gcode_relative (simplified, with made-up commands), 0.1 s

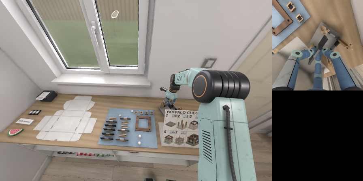R 571 -33 169, 0 -1 -100, 43 -90 1, 0, tips 0 -11 146, 5 5 145, -5 5 144. Base. Camera 54 215 790, 73 5 -69, 6 -100 0

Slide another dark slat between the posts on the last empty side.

G91 G1 X-0.1 Y-0.8 Z-6.0 A0.5 B0.5 C-0.5 S51.3
